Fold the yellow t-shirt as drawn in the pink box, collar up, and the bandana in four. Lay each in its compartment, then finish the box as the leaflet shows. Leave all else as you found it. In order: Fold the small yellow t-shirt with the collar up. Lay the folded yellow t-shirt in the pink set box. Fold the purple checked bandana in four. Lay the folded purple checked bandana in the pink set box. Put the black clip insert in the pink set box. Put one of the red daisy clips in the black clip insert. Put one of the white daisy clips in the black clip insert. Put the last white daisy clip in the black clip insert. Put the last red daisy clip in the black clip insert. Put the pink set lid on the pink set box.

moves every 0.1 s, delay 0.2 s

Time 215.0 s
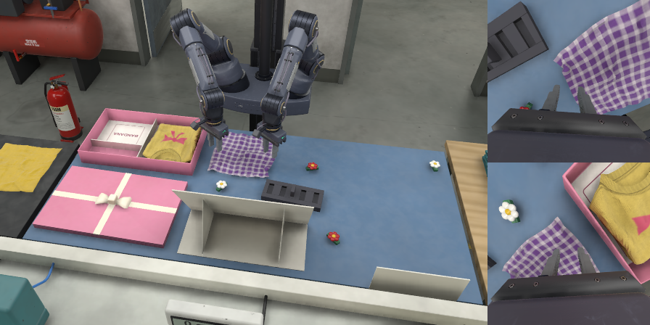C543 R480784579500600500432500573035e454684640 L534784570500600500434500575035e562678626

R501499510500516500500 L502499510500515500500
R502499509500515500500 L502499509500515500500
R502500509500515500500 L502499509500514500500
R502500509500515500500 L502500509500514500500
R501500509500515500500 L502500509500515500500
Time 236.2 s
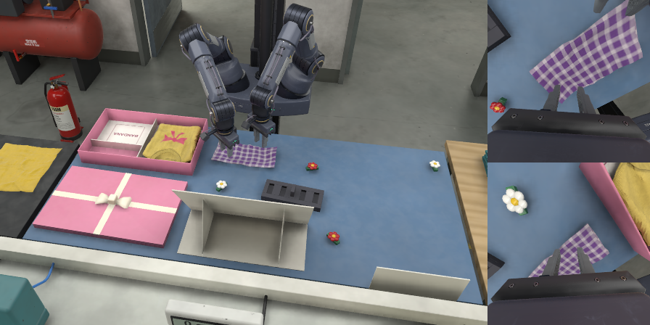C543 R492785573502599516433490573033e463693629 L525785587501600506432496573033e558674632

R510499500498486498500 L492500512497486500500
R511499501497486498500 L491499513497486500500
R511499501497486498500 L491499512497485500500
R511500501498486499500 L491500511498486501500e487498513
R512501501498486499500 L491501510498486501500e487500511
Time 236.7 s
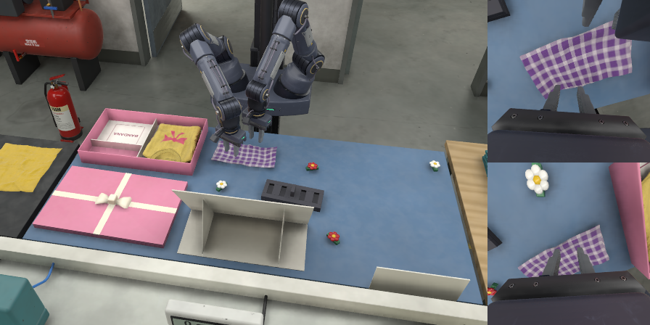C543 R497785573502599512416495554033e463693629 L521785593500600501415500553033e554672638

R513504500498485499500 L491503510498486501500
R514505501498485499500 L490505510498486500500
R515506501498486499500 L490506509498486501500
R514505501498487499500 L490506509498487501500
R511505501498489499500 L492505507499490501500
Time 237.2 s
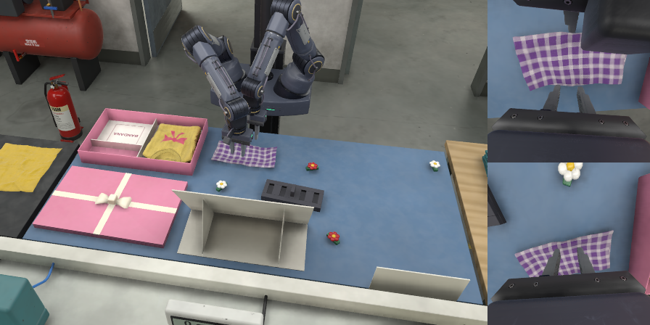C543 R504787573501600510405498531033e465694628 L516787598499600497405500530033e547671645

R508503501499493499500 L494503505499493500500
R505501501500496500500 L497501502499496500500
L499500502
hold
hold
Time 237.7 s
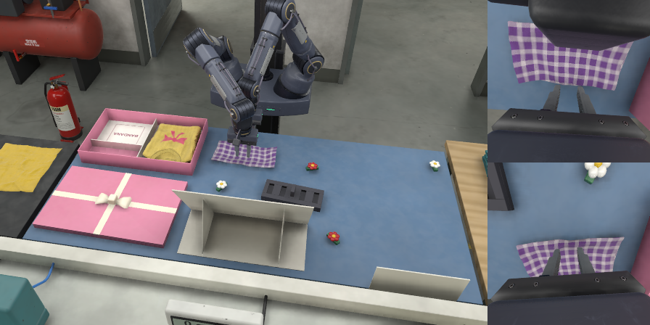C543 R508789573501600508401500517033e467696626 L512789600499600495401500517033e542672648

R500503503500500499500 L500501501499500501500
R501507505501500499500 L501503501498500501500
R501511507503501499500 L501506501496500501500
R502514509504501499500 L501508500494500501500
R502516510505500499500 L501509500494500501500
R502516510505500499500 L502509500494500501500
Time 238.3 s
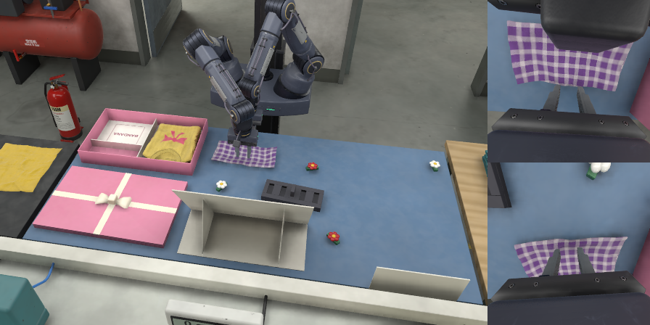C543 R508791575502599510401500517033e466697626 L512790600498600493401499517033e542672648

R502512508 L501507500495501501500
R502509506502500500500 L501505501496501500500
R501504504 L501502501498500500500
R501501502
hold
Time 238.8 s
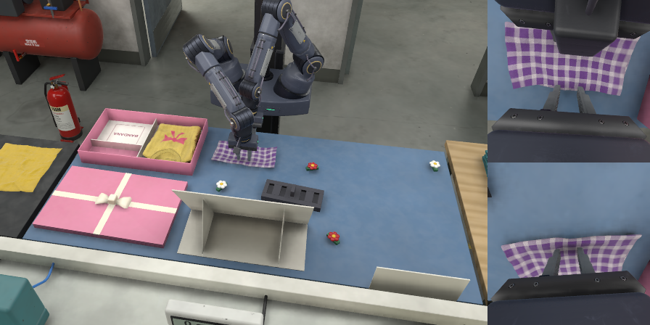C543 R509798579503599516402500517033e466701623 L513794600497599483402500518033e539673650

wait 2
R500500501
R500501501
hold
R500501501
R500501501
